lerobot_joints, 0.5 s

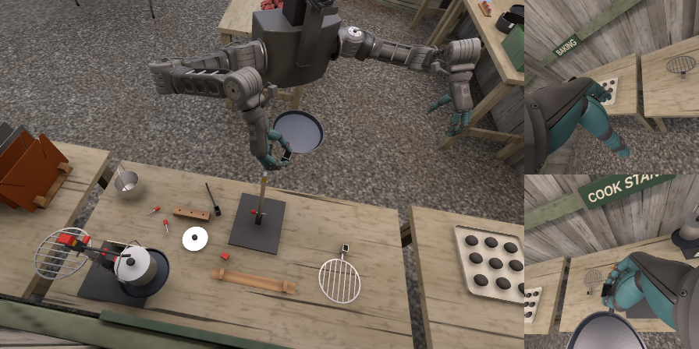R joints 118 68 -89 102 -84 76 -77, 570 -283 468, 23 74 -63, 66 -60 -46, 25, tips 16 28 124, 24 65 125, 6 72 124, -10 43 56. L joints 81 59 -46 104 69 -97 35, 556 324 418, 0 0 -100, -100 0 0, 96, tips 15 12 123, 21 -106 124, 4 -106 125, -13 -107 122. Torso joints 239. Base. Camera 954 -528 1063, -49 23 -84, 33 94 7
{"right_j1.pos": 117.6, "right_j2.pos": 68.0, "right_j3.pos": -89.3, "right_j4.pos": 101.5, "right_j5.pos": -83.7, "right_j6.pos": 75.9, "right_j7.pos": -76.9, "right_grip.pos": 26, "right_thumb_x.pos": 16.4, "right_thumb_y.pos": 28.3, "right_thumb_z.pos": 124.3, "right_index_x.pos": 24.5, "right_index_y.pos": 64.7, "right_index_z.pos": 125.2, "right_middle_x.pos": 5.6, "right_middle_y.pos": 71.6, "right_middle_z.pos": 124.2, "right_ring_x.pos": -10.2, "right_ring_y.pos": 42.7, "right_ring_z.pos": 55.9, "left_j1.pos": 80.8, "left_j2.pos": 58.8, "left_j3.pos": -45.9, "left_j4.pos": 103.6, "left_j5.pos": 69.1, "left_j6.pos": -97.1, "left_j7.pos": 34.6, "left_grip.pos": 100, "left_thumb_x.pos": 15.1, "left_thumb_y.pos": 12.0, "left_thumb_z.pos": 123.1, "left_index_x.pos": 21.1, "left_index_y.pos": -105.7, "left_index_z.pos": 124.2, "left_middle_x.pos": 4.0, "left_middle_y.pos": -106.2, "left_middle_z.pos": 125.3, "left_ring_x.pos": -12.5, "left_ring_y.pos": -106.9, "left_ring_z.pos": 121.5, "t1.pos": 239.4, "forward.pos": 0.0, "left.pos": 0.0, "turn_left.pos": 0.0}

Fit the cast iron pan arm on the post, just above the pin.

{"right_j1.pos": 114.2, "right_j2.pos": 73.3, "right_j3.pos": -90.1, "right_j4.pos": 95.2, "right_j5.pos": -73.4, "right_j6.pos": 74.8, "right_j7.pos": -99.0, "right_grip.pos": 10, "right_thumb_x.pos": 29.3, "right_thumb_y.pos": 65.7, "right_thumb_z.pos": 106.1, "right_index_x.pos": 21.2, "right_index_y.pos": 46.3, "right_index_z.pos": 118.8, "right_middle_x.pos": 4.8, "right_middle_y.pos": 55.7, "right_middle_z.pos": 118.3, "right_ring_x.pos": -10.1, "right_ring_y.pos": 41.9, "right_ring_z.pos": 56.5, "left_j1.pos": 80.7, "left_j2.pos": 58.8, "left_j3.pos": -46.0, "left_j4.pos": 103.5, "left_j5.pos": 69.0, "left_j6.pos": -97.1, "left_j7.pos": 34.5, "left_grip.pos": 100, "left_thumb_x.pos": 15.1, "left_thumb_y.pos": 12.0, "left_thumb_z.pos": 123.1, "left_index_x.pos": 21.1, "left_index_y.pos": -105.7, "left_index_z.pos": 124.2, "left_middle_x.pos": 4.0, "left_middle_y.pos": -106.2, "left_middle_z.pos": 125.3, "left_ring_x.pos": -12.5, "left_ring_y.pos": -106.9, "left_ring_z.pos": 121.5, "t1.pos": 240.2, "forward.pos": 0.0, "left.pos": 0.0, "turn_left.pos": 0.0}
